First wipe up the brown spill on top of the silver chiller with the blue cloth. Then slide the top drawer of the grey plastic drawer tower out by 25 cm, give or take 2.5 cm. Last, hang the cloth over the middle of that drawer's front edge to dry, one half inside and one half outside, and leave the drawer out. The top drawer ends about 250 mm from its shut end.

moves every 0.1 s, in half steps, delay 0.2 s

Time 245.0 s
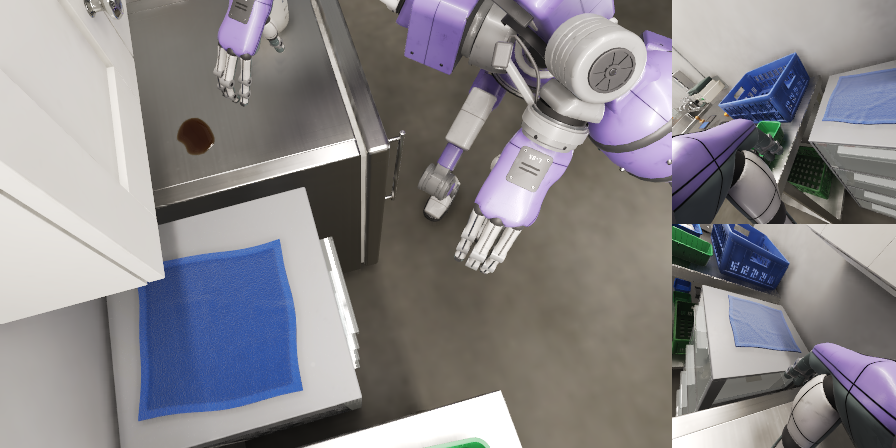C568 R461665382500600500450500413096t515488623i521606624m504606625r487607622e477662462 L540646309500600500550500587096t515512623i521394624m504394625r487393622e613642317

hold
L500502500
R500502500
Re498498504 Le503494497
Re498494505 Le506490496
Re498492505 Le509488495
Re497494507 Le510488493
Re497490507 L499502497e510486493
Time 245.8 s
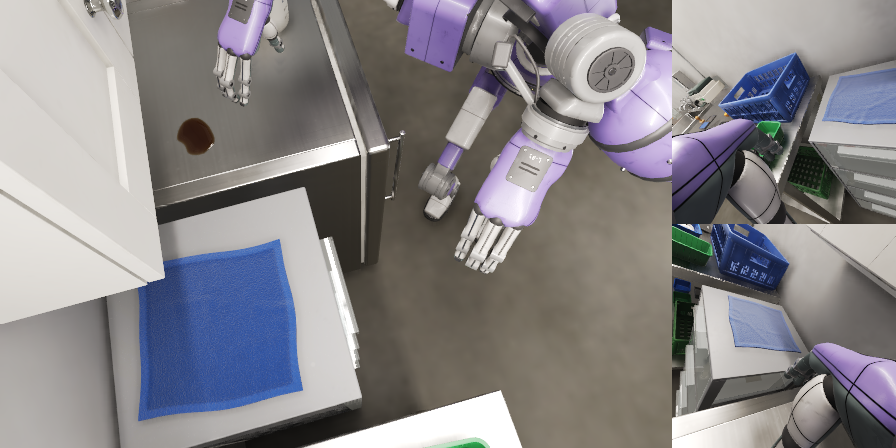C568 R461665382500600500450500413096t515488623i521606624m504606625r487607622e477662462 L540646309500600500550500587096t515512623i521394624m504394625r487393622e614640317

Re497490507 Le511484494
Re497492507 Le511482494
Re497490507 L500502500e511480494
Re499490508 Le511480494
Re499492506 Le511480496
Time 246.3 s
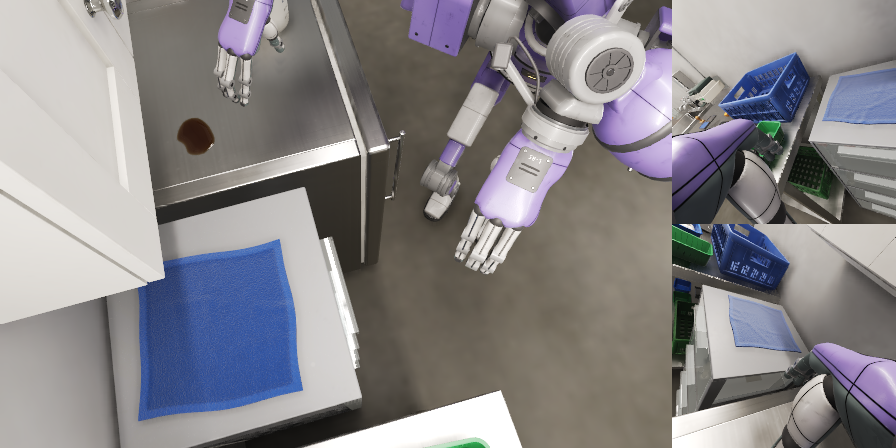C568 R461665382500600500450500413096t515488623i521606624m504606625r487607622e476659465 L540647308500600500549500587096t515512623i521394624m504394625r487393622e617635315

Re498494504 Le509482495
Re498494504 Le509480495
Re500492504 Le511478496
Re500494504 L500500500e511478496
Re501494503 Le508480497
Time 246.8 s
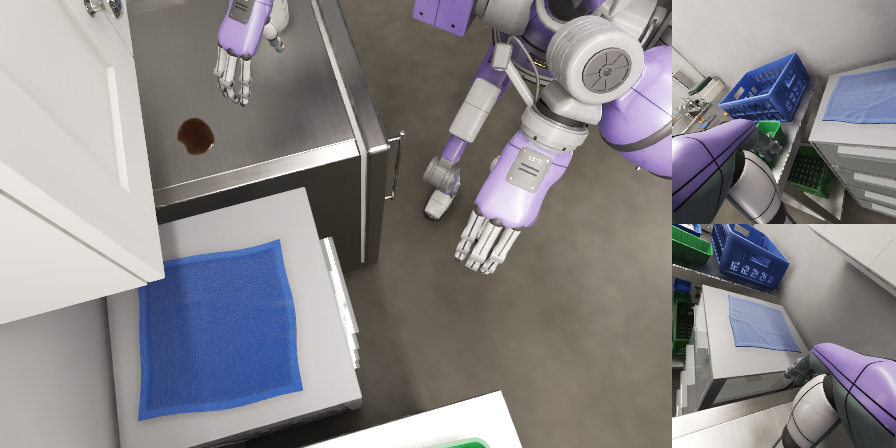C568 R461665382500600500450500413096t515488623i521606624m504606625r487607622e476657466 L540647308500600500550500587096t515512623i521394624m504394625r487393622e619630314

Re501494503 Le508482497
Re501496503 L500500500e507484499
R500498500e502496501 Le504486500
Re502498501 Le503490499
R500496500 L500496500
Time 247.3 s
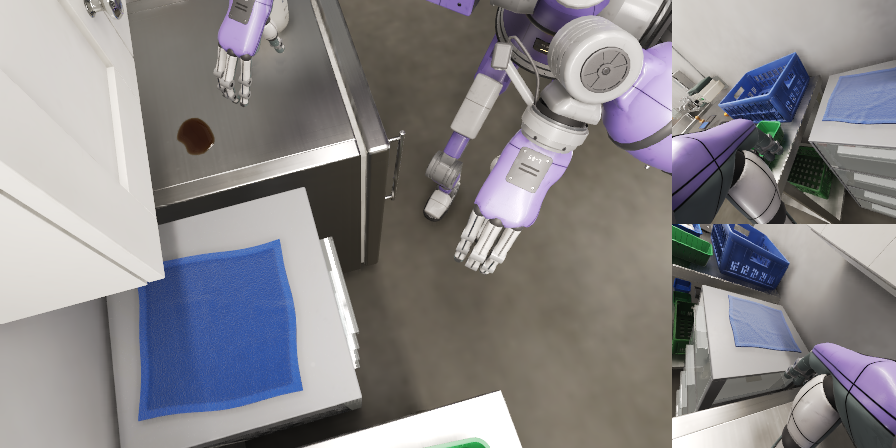C568 R461665382500600500450500413096t515488623i521606624m504606625r487607622e476656467 L540647308500600500550500587096t515512623i521394624m504394625r487393622e621626313

Re502498501 Le503494499
hold
hold
hold
hold
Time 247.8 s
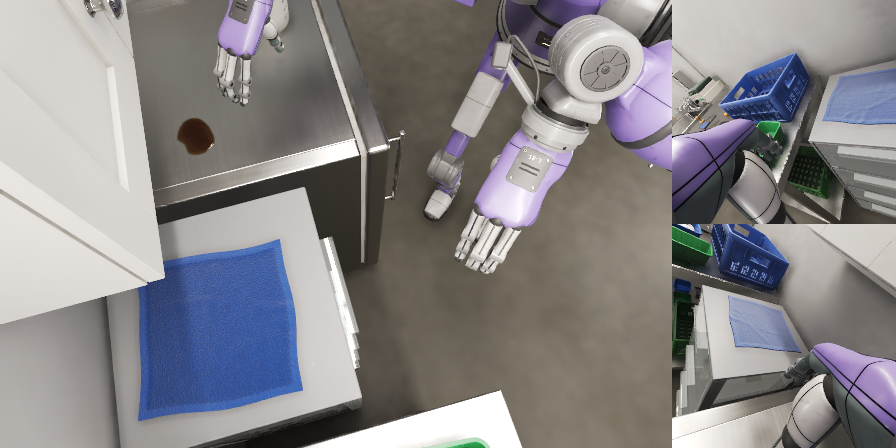C568 R461665382500600500450500413096t515488623i521606624m504606625r487607622e476655467 L540646309500600500550500587096t515512623i521394624m504394625r487393622e622624313

hold
R497498501498502499500
R492500499495506496500
R482504496493510490500
R471508496489516484500e499522493
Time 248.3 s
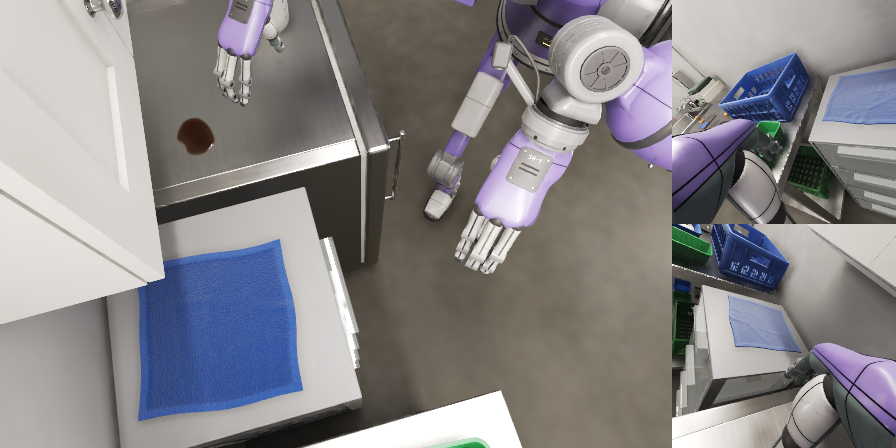C568 R460665382501600498449499414096t515488623i521606624m504606625r487607622e476656467 L540646308500600500550500587096t515512623i521394624m504394625r487393622e622624313

R463512495486522478500e499536488
R457516490484528471500e497544481
R450522485482532466500e497546472
R447532477480534461500e496552463
R447542466480536456500e497556453
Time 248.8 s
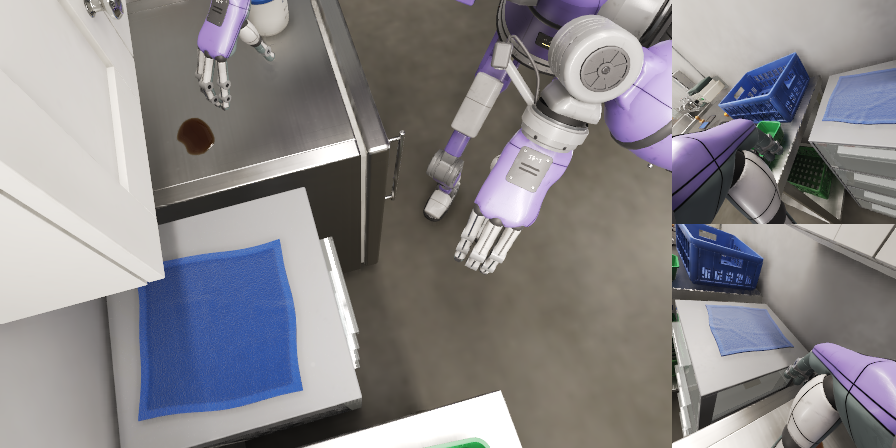C568 R452668379519597486434502425096t515488623i521606624m504606625r487607622e476665463 L540646309500600500550500587096t515512623i521394624m504394625r487393622e622624313

R450550450482536453500e496556439
R457556433483536449500e496552424
R470560415487534446500e497546411
R485562395492532444500e499536397
R500556376497528446500
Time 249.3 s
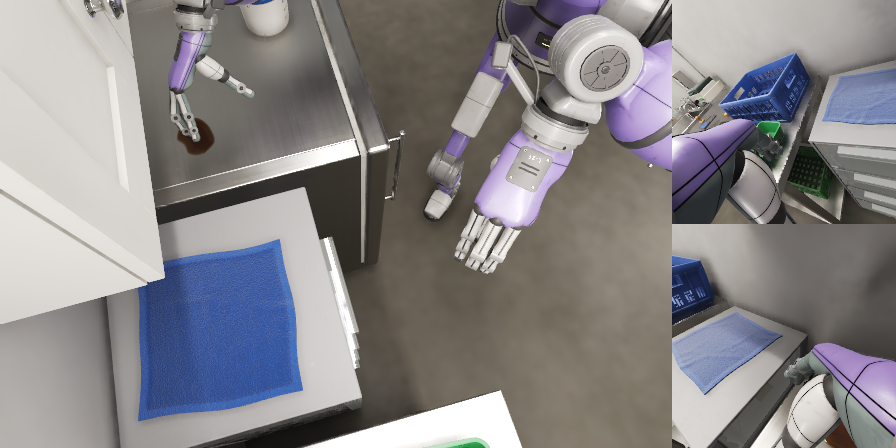C568 R440681363552574458419529450096t515488623i521606624m504606625r487607622e475679445 L540646309500600500550500587096t515512623i521394624m504394625r487393622e622624313

R518548359503524449500
R539536347508520453500
R556522343515516461500e519472368
R573508344521512472500e525452369
R582498353525506489500e534438377
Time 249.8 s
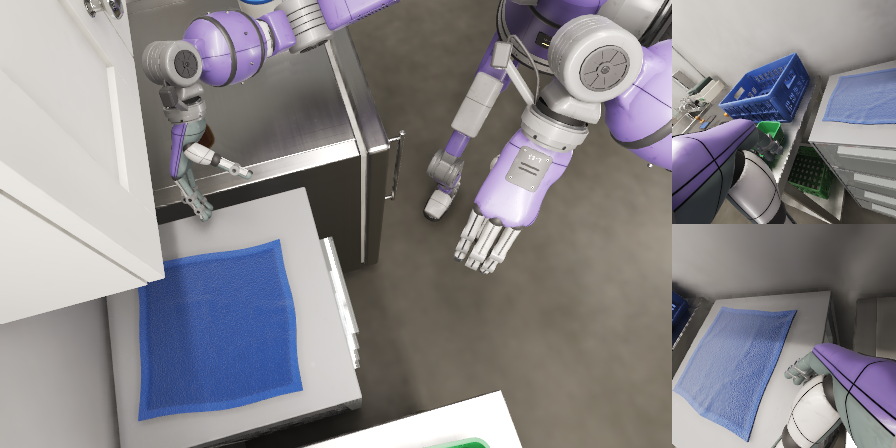C568 R447691326571548449432566468096t515488623i521606624m504606625r487607622e477679412 L540646309500600500550500587096t515512623i521394624m504394625r487393622e622624313

R583494375525496513500e537432392
R571494404523486532500e539434412
R553494429520478544500e537440431
R535494450519474550500e534444443
R518492464519472552500e534450452
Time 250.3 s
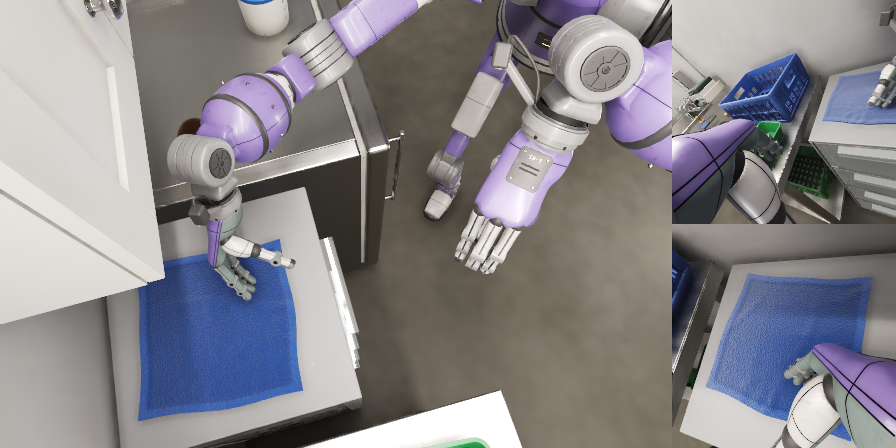C568 R467691296566567465425562477096t515488623i521606624m504606625r487607622e487662385 L540646309500600500550500587096t515512623i521394624m504394625r487393622e622624313

R507484470517474551500e534452463
R499478478514476548500e529460469
R490472483513478545500e527460473
R489470486512482542500e523468477
R485466489511486540500e521472481
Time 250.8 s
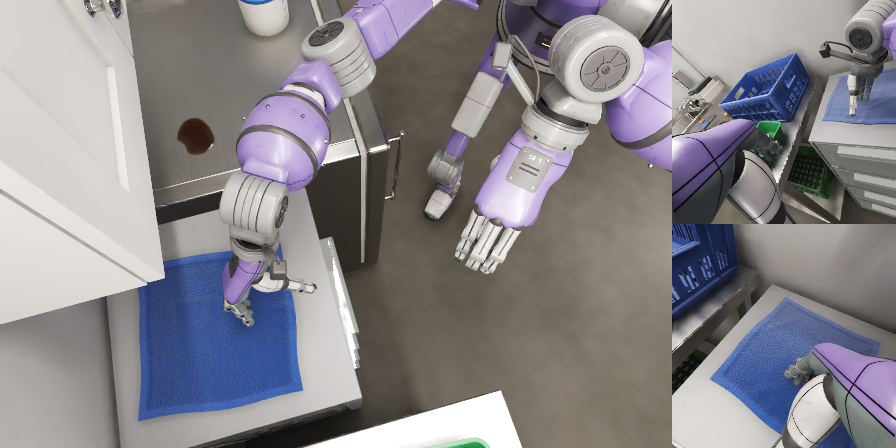C568 R467688290534593490411529464096t515488623i521606624m504606625r487607622e496649375 L540646309500600500550500587096t515512623i521394624m504394625r487393622e622624313

R486466492511488533500e524472484
R487470494510490526500e521476487
R489476495506492520500e512482492 Le500498500
R492482499504496515500
R496488498
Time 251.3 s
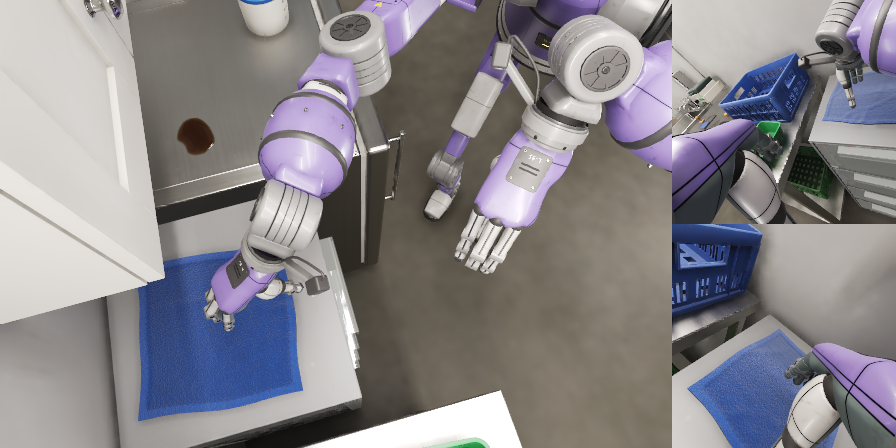C568 R463681289508600500410508457096t515488623i521606624m504606625r487607622e501643371 L540647309500600500550500587096t515512623i521394624m504394625r487393622e621625313

R500502500501500503500
L500500500
hold
hold
R500510500t500503501i500497501m500497500r500497500
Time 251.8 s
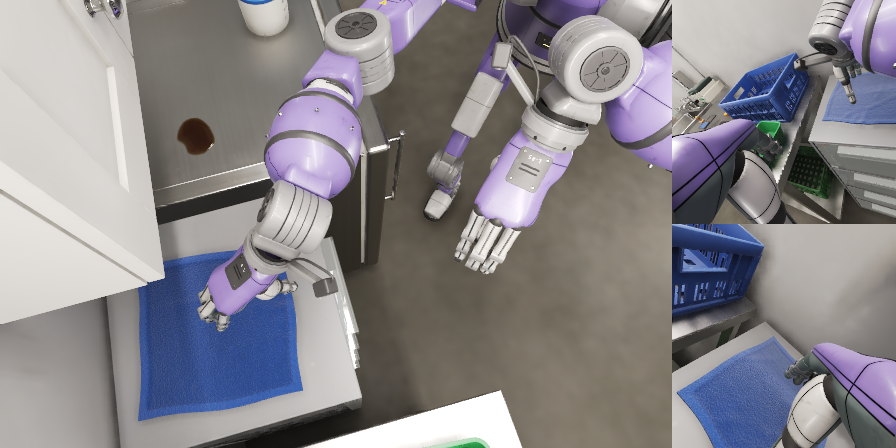C568 R462678288503600502410503456096t515488623i521606624m504606625r487607622e502642371 L540646309500600500550500587096t515512623i521394624m504394625r487393622e622624313

R500522500499504502500t500508501i500492501m500491500r500491500
R499542502498508504500t500512501i500489501m500488500r500488500
R499556502498508505500t500511500i500488500m500488500r500488500
R500564500498510505500t500511500i500489500m500488500r500488500
R502562501498510505500t500512500i500489500m500488500r500488500
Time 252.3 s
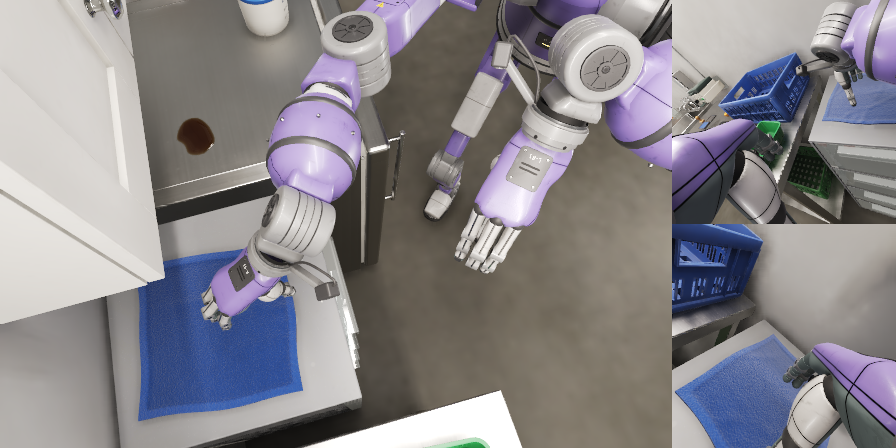C568 R461686288501600500409501460079t515500624i521593626m504594625r488594622e499647372 L540646309500600500550500587096t515512623i521394624m504394625r487393622e622624313

R502548501498508504500t500513500i500489500m500488500r500488500
R500530500t500507500i500498500m500499500r500495500
R500514500499502502500t501525496i500487499m500494499r500496500
R500504500t500501500i500496500m500496500r500497500
Rt501510498i500492499m500494499
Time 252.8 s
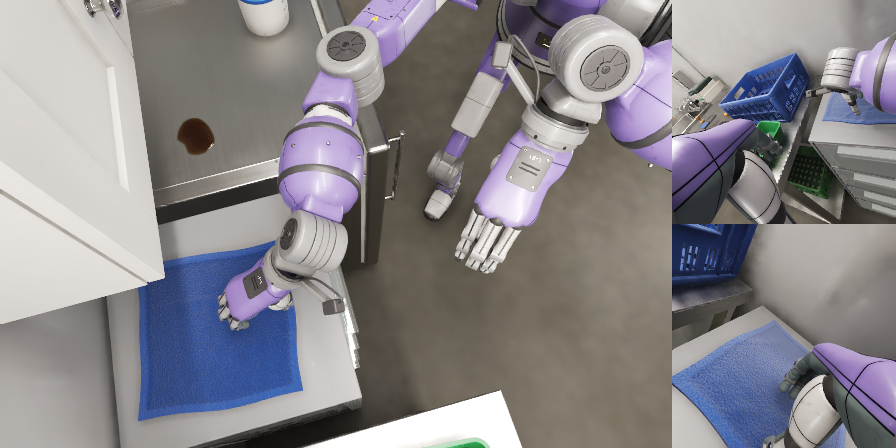C568 R462697288498600499406498465053t515514624i521582626m504582625r488580622e498653373 L540646309500600500550500587096t515512623i521394624m504394625r487393622e622624313

Rt499491501i500503500m500499500r500499500
R500502500
R500508500
R500518500
R500528500
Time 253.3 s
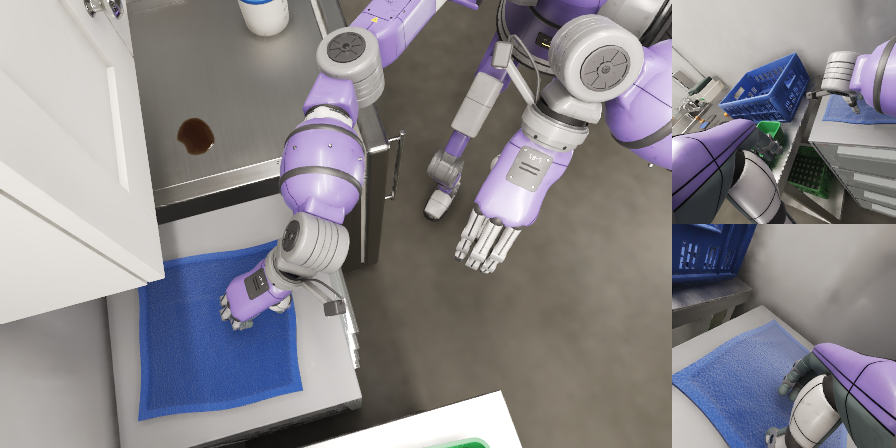C568 R461697288497600499406497465044t515518624i521577625m504577625r488578622e498654373 L540646309500600500550500587096t515512623i521394624m504394625r487393622e622624313

R500532500
R500528500
R500524500
R500516500
R500512500
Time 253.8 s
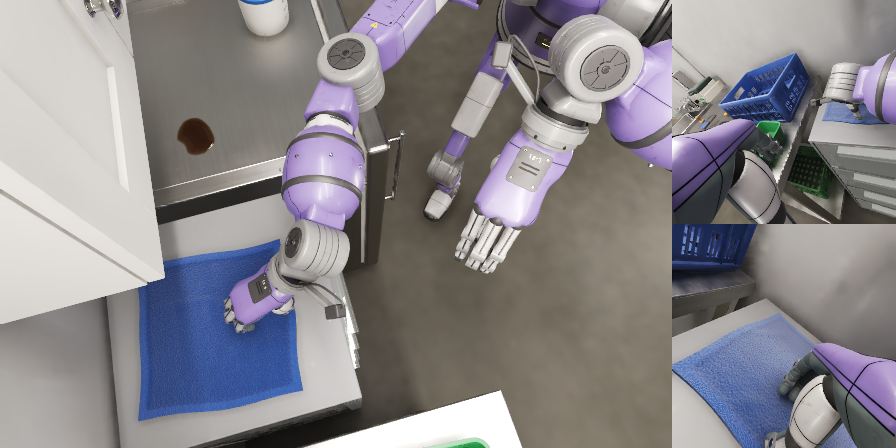C568 R461705289497600499406497465046t515516624i521577625m504577625r488578622e499657373 L540646309500600500550500587096t515512623i521394624m504394625r487393622e622624313

hold
Rt501500501
Rm500500501
hold
Ri500499500
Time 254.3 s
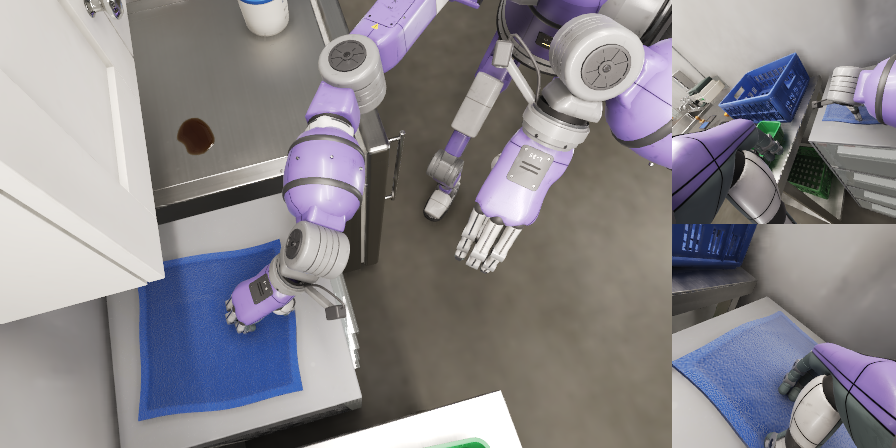C568 R462705289498600499406497465046t514517624i521578625m504578625r488578622e499657373 L540646309500600500550500587096t515512623i521394624m504394625r487393622e622624313

R500510500t502499500
Rt501502500i500497500m500497500r500497500
Rt501504500i500495500m500494500r500495500
Rr500495500
Rt501505500i500495500m500494500r500495500
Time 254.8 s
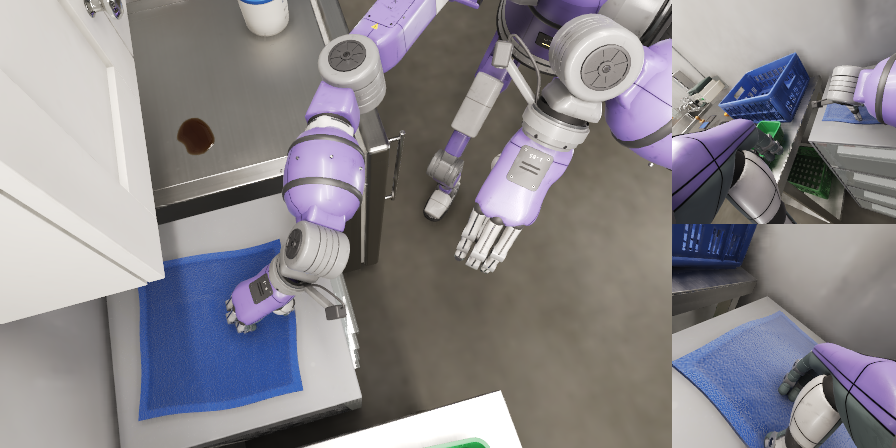C568 R462705289498600499406497465044t514517624i521576625m504576626r488576622e499657373 L540646309500600500550500587096t515512623i521394624m504394625r487393622e622624313

Ri500495500m500494500r500495500
Rt501505500i500495500m500494500r500495500
Ri500495500m500494500r500495500
Rt501505500i500495500m500494500r500495500
Rt501505500i500495500m500494500r500495500
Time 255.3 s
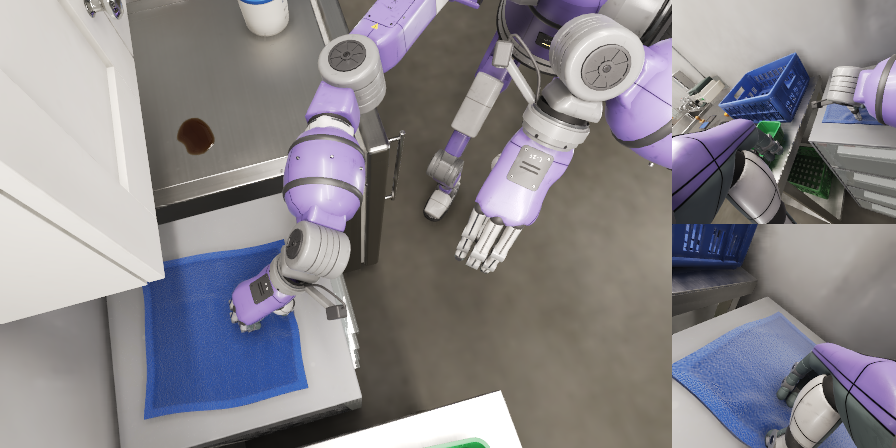C568 R462705289498600499406497465033t514520624i521568625m504567626r488568622e499657373 L540646309500600500550500587096t515512623i521394624m504394625r487393622e622624313

Rt501506500i500495500m500494500r500495500
Rt500506500i500495500m500494500r500495500
Rt500506500i500495500m500494500r500495500
Rt500507500i500495500m500494500r500494500
Rt500507500i500495500m500494500r500494500
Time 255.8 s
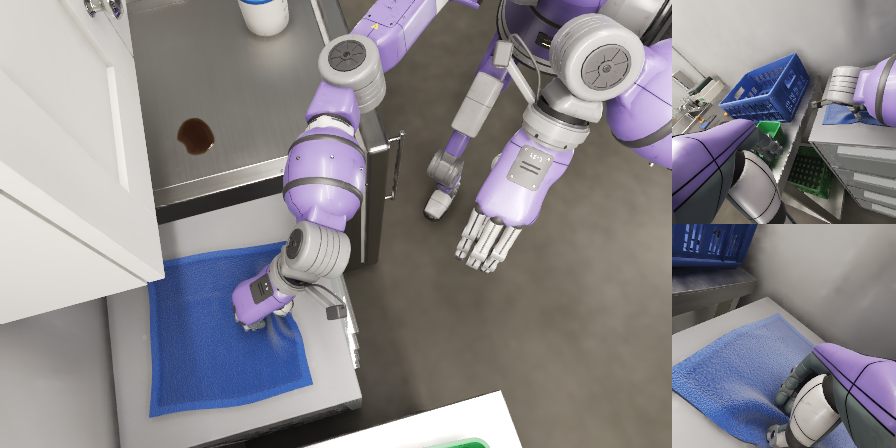C568 R462705288497600499406497465019t515525625i521560625m504558626r488560622e499657373 L540646309500600500550500587096t515512623i521394624m504394625r487393622e622624313

Rt501507500i500495500m500494500r500494500
Rt501507499i500495500m500494499r500494500
Rt501507499i500495500m500494499r500494500
Rt500507499i500495499r500495500
Rt500503499m500499499
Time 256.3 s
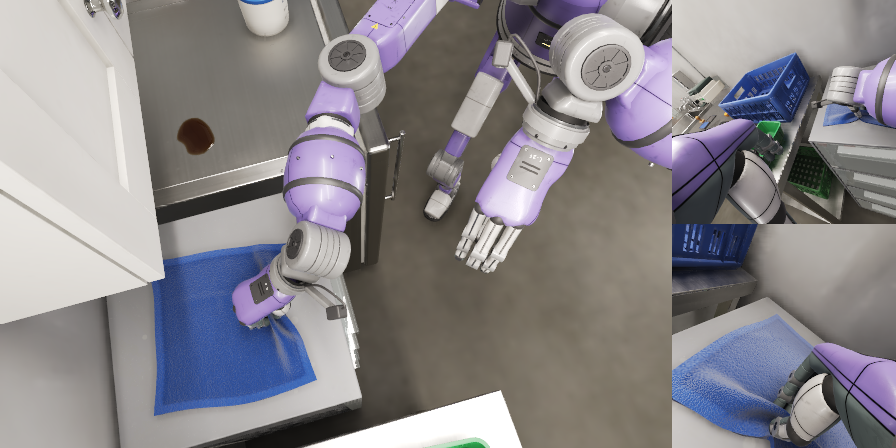C568 R462705288497600499406497465004t515532625i521552626m504550626r488551622e499657373 L540646309500600500550500587096t515512623i521394624m504394625r487393622e622624313

Rt503525491i499487494m501492496
Rt506544476i497475487m502486492
Rt510555461i496467479m502481488
hold
Ri496467479
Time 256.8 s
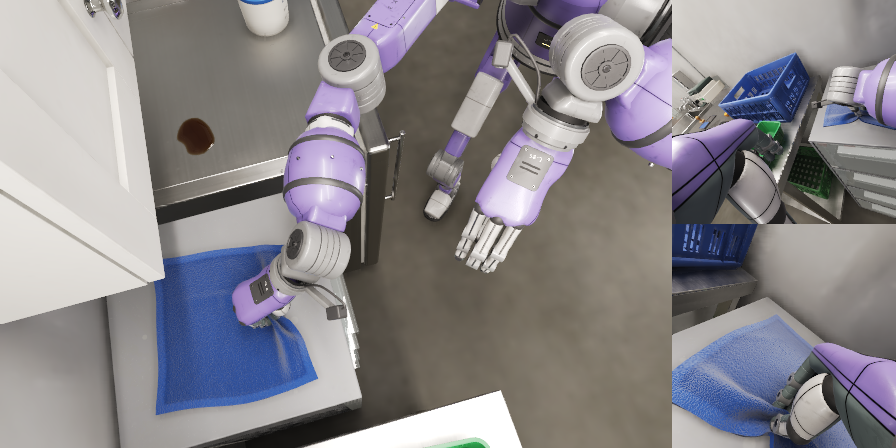C568 R462705288497600499406497465000t515535624i521550625m503548625r488547622e499658373 L540646309500600500550500587096t515512623i521394624m504394625r487393622e622624313

Rm502482489
Rt509553461i496466478
R498506499m502482489
R498500499
R499490502
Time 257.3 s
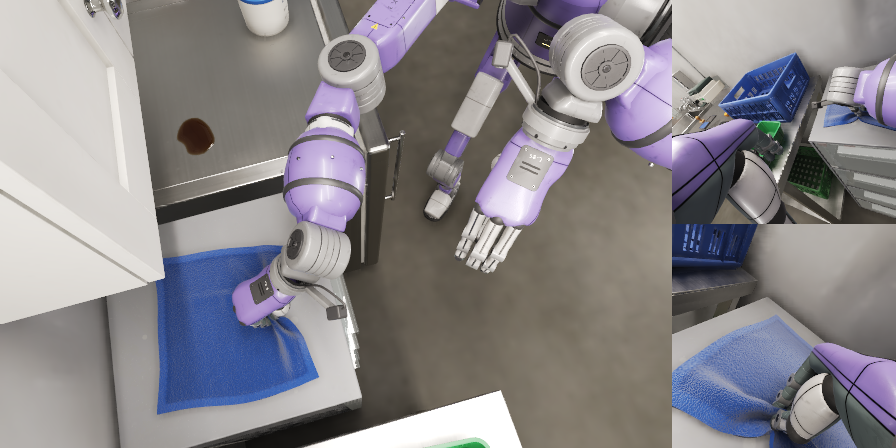C568 R462705288497600499406497465000t515536624i521550625m504547625r488547622e499658373 L540646309500600500550500587096t515512623i521394624m504394625r487393622e622624313

R497468507e485478513
R495446517499500502500
R492432534498498505500t510553461
R485424548497496507500
R481418559497496507500
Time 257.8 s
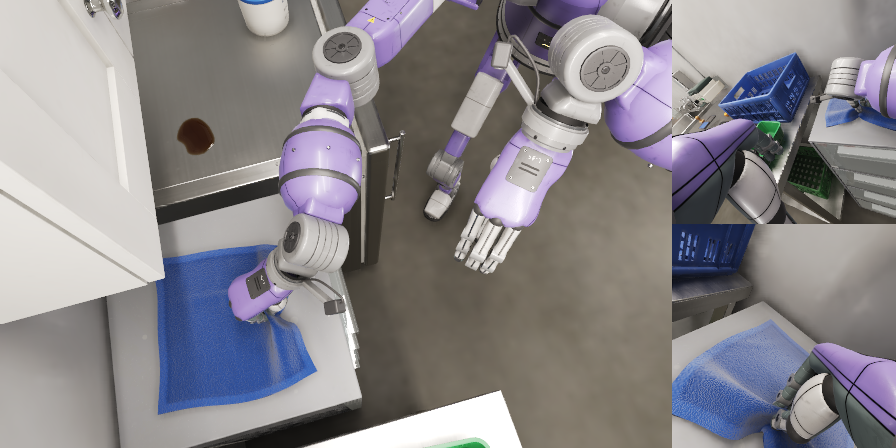C568 R461697291496600498406496465000t515537624i521550625m504547625r488547622e493653377 L540646309500600500550500587096t515512623i521394624m504394625r487393622e622624313

R483418563497496507500
R483416564498496510500e455464568
R482420566498496510500
R480432570497498507500
R477446577498498505500
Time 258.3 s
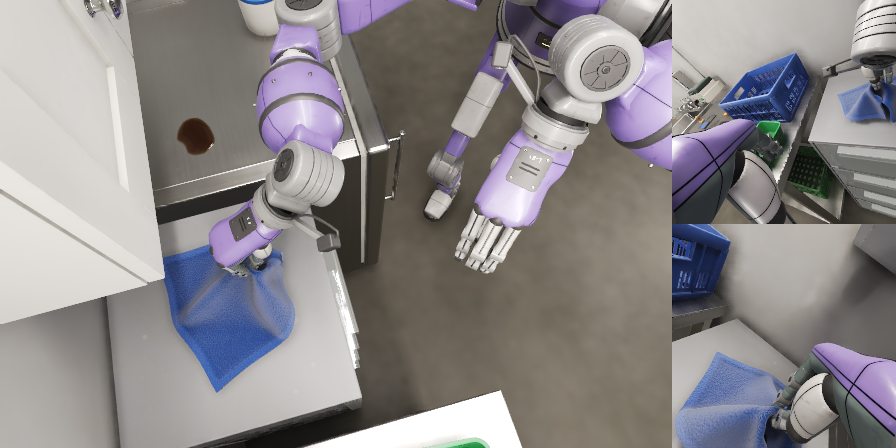C568 R455673308486599494409485462000t515537624i521550625m504547625r488547622e479645395 L540646309500600500550500587096t515512623i521394624m504394625r487393622e622624313

R473466586
R469482596
R466494601499500502500
R468498602e479506602
R468498602e486502601
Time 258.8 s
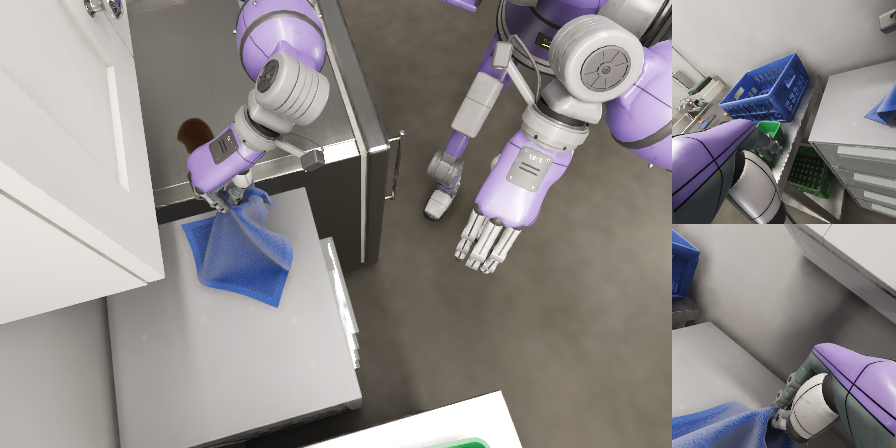C568 R448665332483598492410481461000t515537624i521550625m504547625r488547622e471644418 L540646309500600500550500587096t515512623i521394624m504394625r487393622e622624313

R469498600502500501500e494502598
R468500602
R469498600500500500500
R470498598
R472498588499500502500
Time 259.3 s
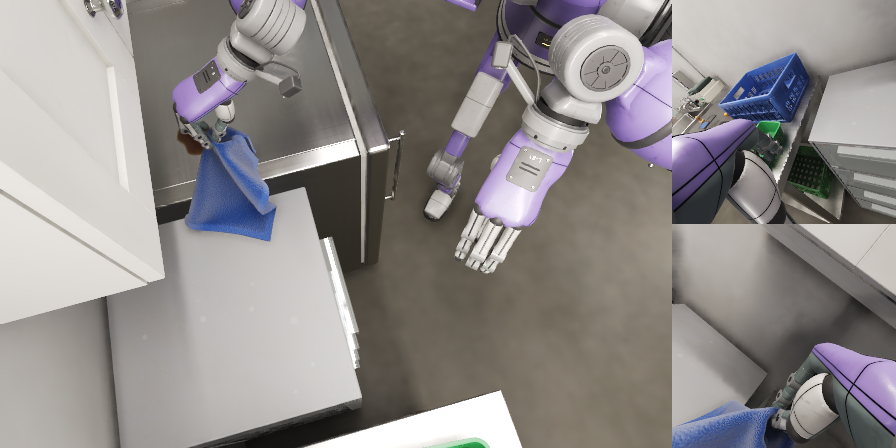C568 R441665356482598492410480461000t515537624i521550625m504547625r488547622e470646445 L540646309500600500550500587096t515512623i521394624m504394625r487393622e622624313

R480498565
R487500540
R494500519
hold
hold
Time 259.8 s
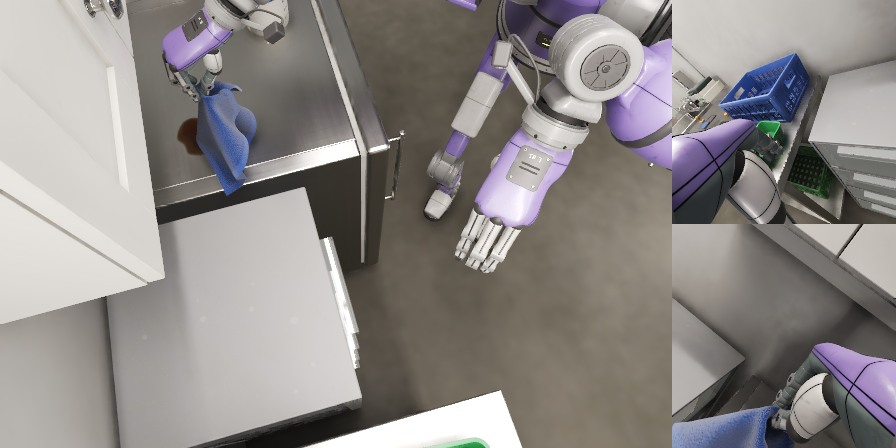C568 R435664374481598491410479461000t515537624i521550625m504547625r488547622e473647459 L540646309500600500550500587096t515512623i521394624m504394625r487393622e622624313

hold
hold
hold
hold
hold
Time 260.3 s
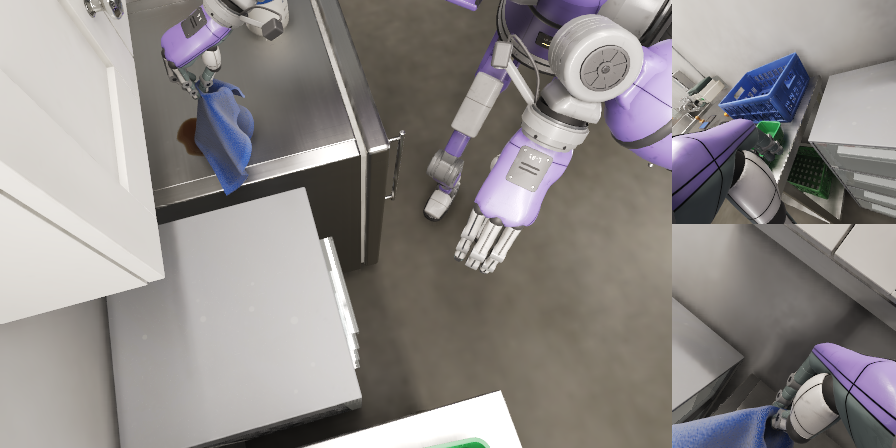C568 R435664374481598492410479461000t515537624i521550625m504547625r488547622e473647459 L540646309500600500550500587096t515512623i521394624m504394625r487393622e622624313

hold
hold
R488518497502502496500 L500502500499502502500t500495501i500505501m500505500r500505500
R476542494503502493500 L500504500498504504500t500490501i500510501m500511500r500511500
R464568488505502489500 L500510500496508505500t500489501i500512501m500512500r500512500
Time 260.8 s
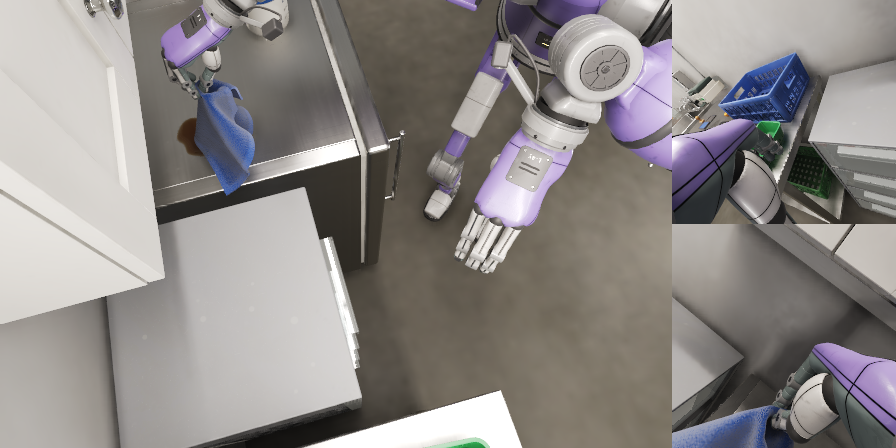C568 R434666374482598492410480461000t515537624i521550625m504547625r488547622e473647459 L540646309499600500550501587096t515511623i521396625m504395625r488395622e622624313

R453584484506504485500 L499512502494510508500t500487500i500512500m500512500r500512500
R448592484507504484500 L498516504493514512500t500488500i500511500m500512500r500512500
R448596484505504485500 L498520504492516514500t500488500i500511500m500512500r500512500
R457590488504504486500 L498522504492518514500t500487500i500511500m500512500r500512500
R465586489505504489500e493508471 L498522504492518514500t500499500i500503500m500504500r500505500
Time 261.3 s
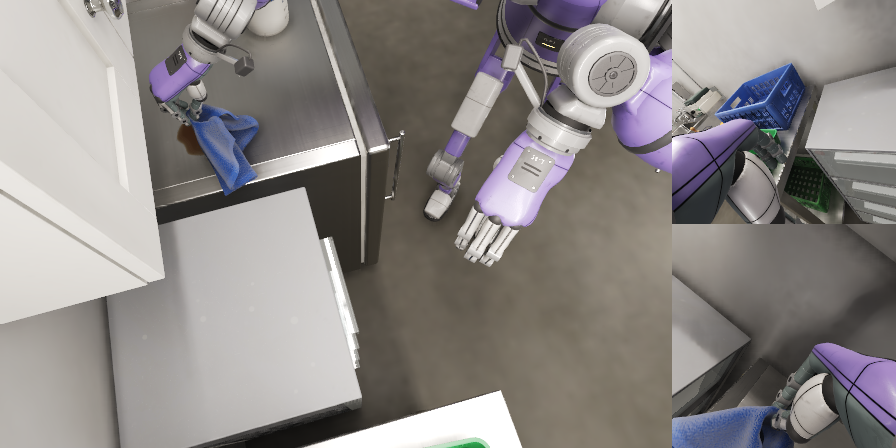C568 R424685371494600498407493463000t515537624i521550625m504547625r488547622e471651452 L539649309492600495557509581065t515493624i521414626m504413625r488413622e627629311

R479576493e497510481 L498520504490518513500t501486498i500507499m500504499r500505500
R490564498e499512493 L498520504490518513500t499500500i500503500m500502500r500502500
R492558503 L498522504491520516500t500497500i500505500m500505500r500504500
R483550508 L498524504492520514500t501487498i500508499m500504499
R464532521 L499520502491518516500t503465490i500519496m500510498
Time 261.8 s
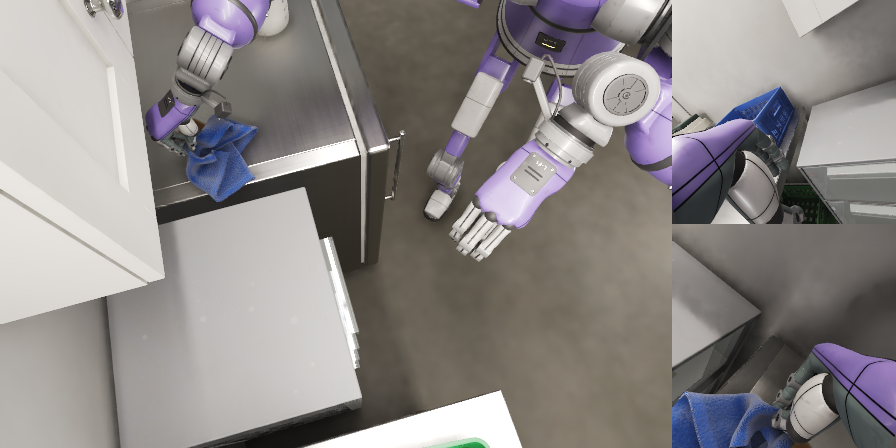C568 R417707369500600500406500465000t515537624i521550625m504547625r488547622e470654447 L538656310477597488569525568044t515483624i521424625m504423625r488423622e636637309

R449514541 L498522504491518516500t500497500i500502500m500501500
R450504563 L498522504492520514500t499514502i500492501m500498501
R465502579 L498522504492520514500i500489502
R486502586 L499522502492518514500t499510502
R506502586 L499524502489518515500e534530506
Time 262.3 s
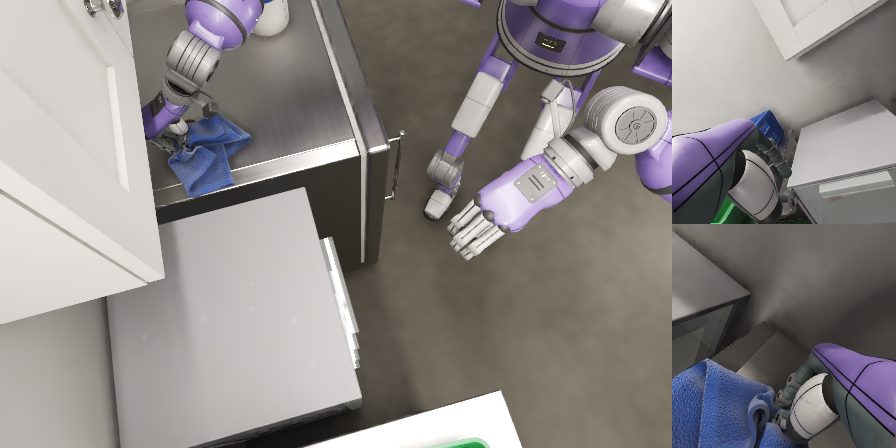C568 R408711379500600500406500465000t515537624i521550625m504547625r488547622e471655453 L537660310463592486575538554032t516475623i521428625m504426625r488425622e645647309

R535502559 L499522502489518515500e529526508
R558502532 L497524503491518516500e529526508
R565502487 L497522503492518514500e527528508
R559504450 L499524502492520514500
R543502423 L497522501491520516500
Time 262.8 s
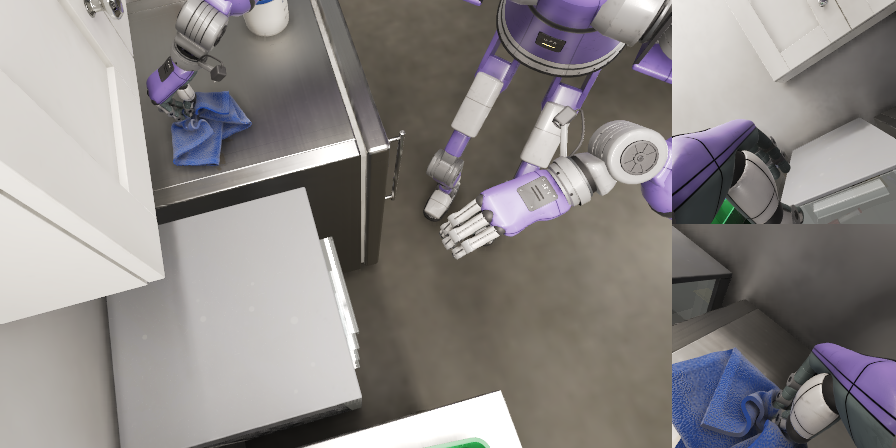C568 R416711393499600500406499465000t515537624i521550625m504547625r488547622e476652467 L536667311448584485577554535040t515481625i521426625m504426625r488425622e653654311

R524502415 L498524499491518516500
R498502414 L497524501492518514500
R475500428 L496526500492518514500
R451500463e487500446 L489528500491514516500
R435502500e492498468 L485536500492510518500
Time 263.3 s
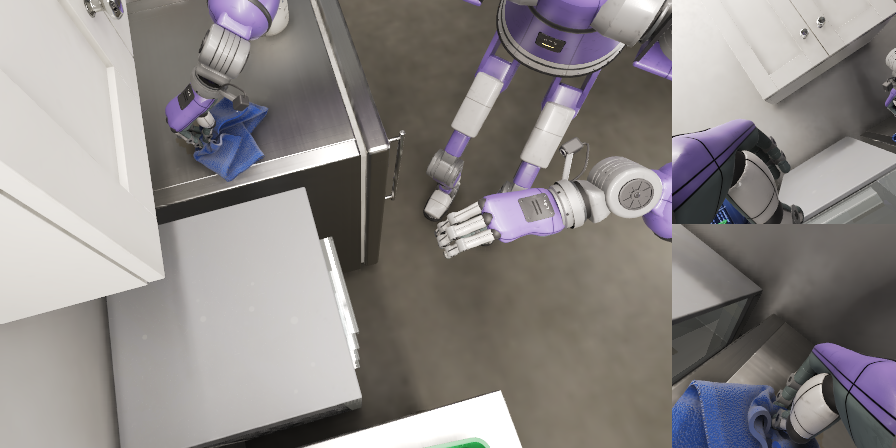C568 R421711374500600500406500465000t515537624i521550625m504547625r488547622e471655452 L535672312436576489574565519040t515481625i521426625m504425625r488425622e658661314

R439500539 L478542499494506519500
R453502567 L470552500494502519500
R472500584 L463556499493498521500
R491500586 L460560498495494522500
R519502576 L460564498497492523500
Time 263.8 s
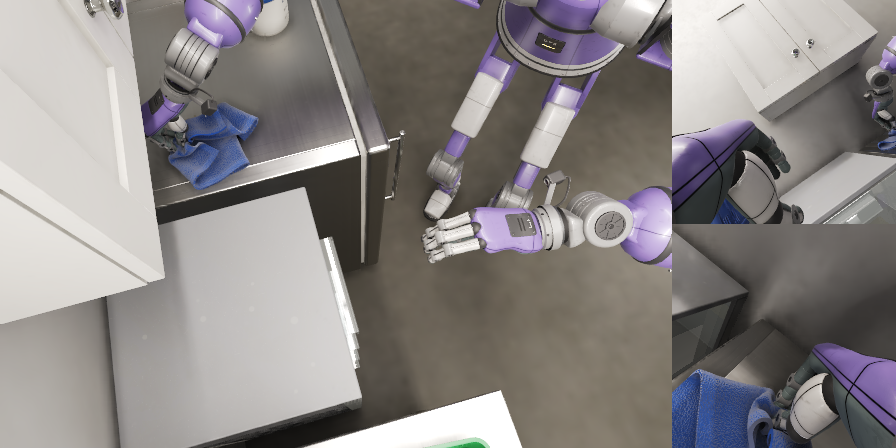C568 R407711380500600500406500465000t515537624i521550625m504547625r488547622e471654454 L529682312424563488563577509040t515481625i521426625m504425625r488425622e654682318

R544502554 L458564497496492524500
R561502511 L460564498496492524500
R563502471 L458566497497492523500
R552502437 L459564495495494522500
R535502419 L460562496495494522500
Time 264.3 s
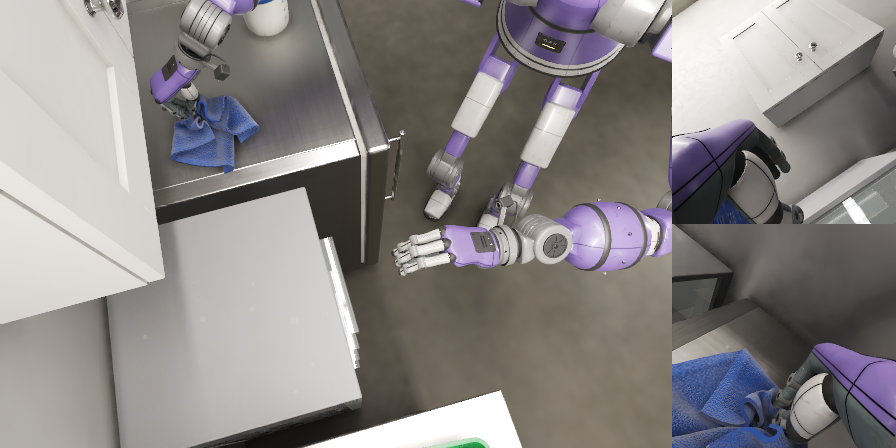C568 R417711391499600500406499465000t515537624i521550625m504547625r488547622e476652467 L517700310412544480543590509040t515481625i521426625m504425625r488425622e641712337

R514500414 L466554498496494518500
R493500416 L471544501498494514500
R480502437e484506436 L478530499498496510500
R477502457e490498454 L487520501499498506500
R483500479e495496476 L494508499
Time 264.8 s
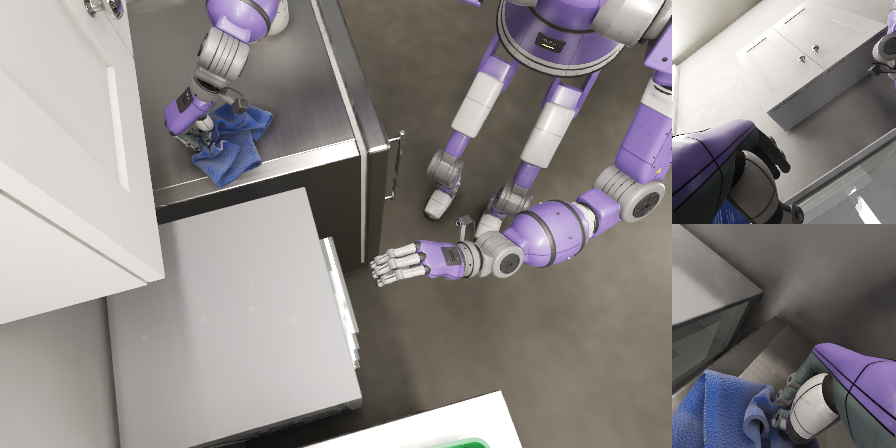C568 R421711373500600500406500465000t515537624i521550625m504547625r488547622e471655450 L509712310408530475529595508040t515481625i521426625m504425625r488425622e626722354

Re499502493
hold
L500502500500500500500
hold
hold
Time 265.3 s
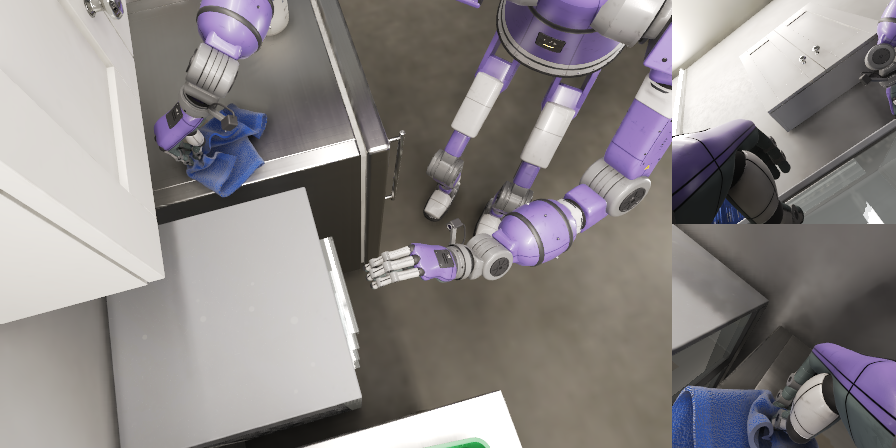C568 R418711369500600500406500465000t515537624i521550625m504547625r488547622e470655447 L507713310407528475527596508040t515481625i521426625m504425625r488425622e624722355

R504486502 L495500498
R509468504 L488502497
R516442503 L478506495
R525420502 L468510493
R530406500499498502500 L465510491
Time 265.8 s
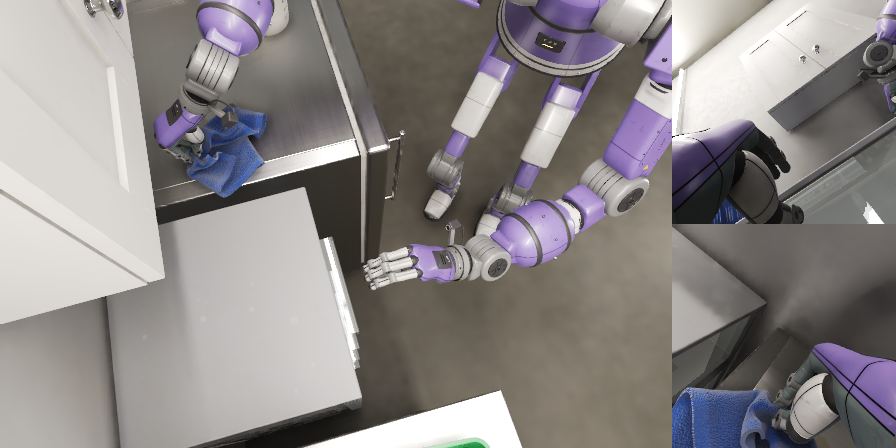C568 R419707369500600500406500465000t515537624i521550625m504547625r488547622e470654449 L506714309407528475527596507040t515481625i521426625m504425625r488425622e621722354

R537402495498496504500 L465510491
R543400486498494504500 L467506490
R545406483498492505500 L474504491
R549404478498492505500 L477502492
R551410474498492505500e494476473 L480500496
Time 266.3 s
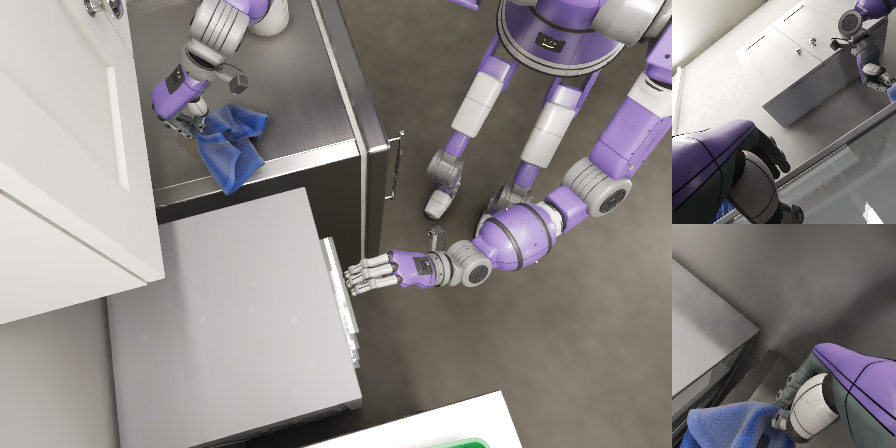C568 R429682368497600498408496462000t515537624i521550625m504547625r488547622e470649450 L497716307407527475526596507040t515481625i521426625m504425625r488425622e612719353

R551420459498494505500e497472457 L486500496
R553434445498494504500 L492500499
R555448430
R556458422499496502500
R554464423 L501500498
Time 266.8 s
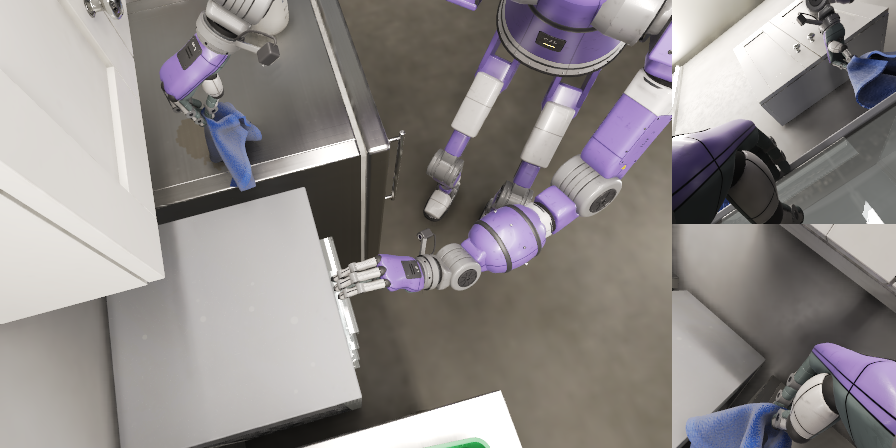C568 R442661357492600496410491457000t515537624i521550625m504548625r488547622e469643438 L493716306407528475527596507040t515481625i521426625m504425625r488425622e608717353

R549466428499496502500e510470423
R538474443
R524484465
R509492484
L499500502
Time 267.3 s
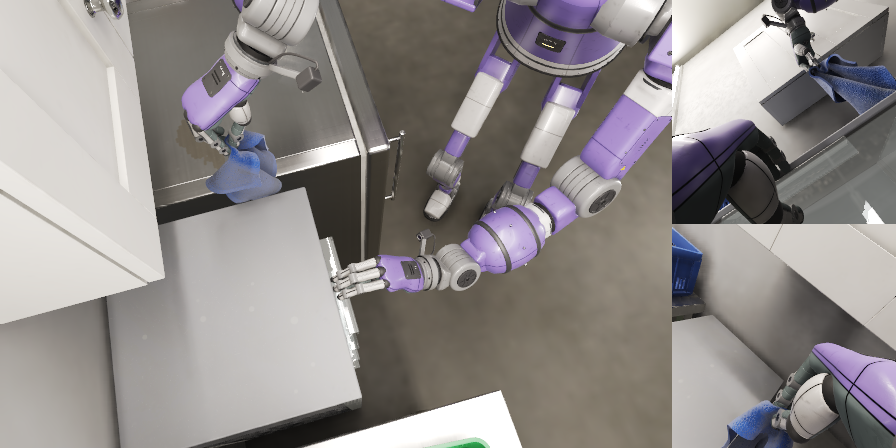C568 R454652339491599495412490455000t515537624i521550625m504547625r488547622e471638421 L493716305407528475527596508040t515481625i521426625m504425625r488425622e608718353

R500500500
hold
hold
R500500500 Lt500496499i500501500m500501500r500502500
Lt500490499i500507500m500507500r500507500
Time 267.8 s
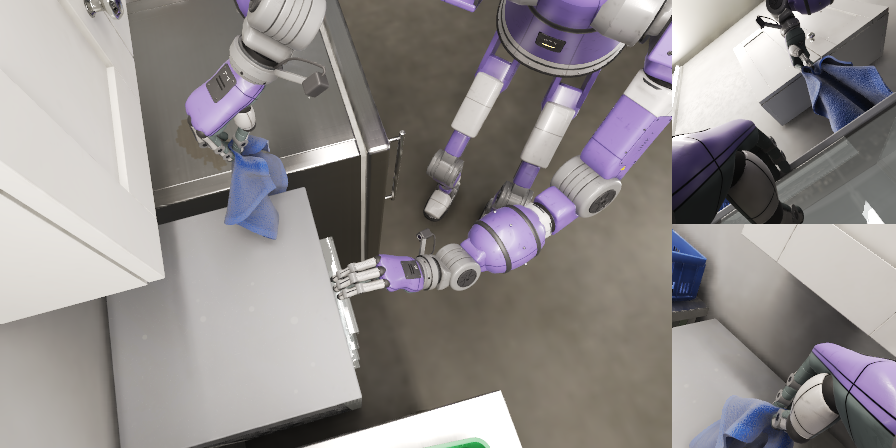C568 R455652338491599495412490455000t515537624i521550625m504547625r488547622e471638420 L493716306407528475527596507040t515481625i521426625m504425625r488425622e608718353

Lt500487500i500512500m500511500r500512500
Lt500489500i500512500m500511500r500512500
Lt500497500i500504500m500502500r500505500
Lt502480492i499510496m500503498r500504499
Lt506459479i499521490m500508495r500502499
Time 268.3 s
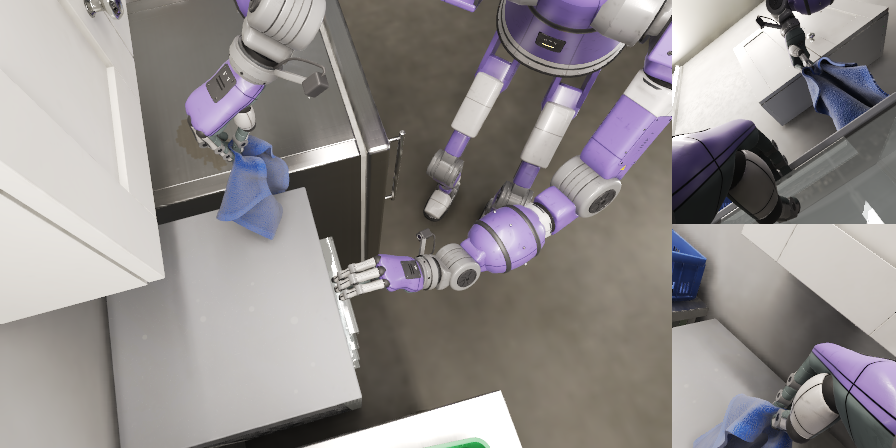C568 R455652338491599495412490455000t515537624i521550625m504547625r488547622e471638420 L493716306407527475526596507022t515472625i521435626m504435626r487436622e608718353

Lt508449467i499530485m501514493r501506498
Lt508451468r501510497
L504498500t508450467i499533485m501517494
L512498503r501510497
L529498508t508449466
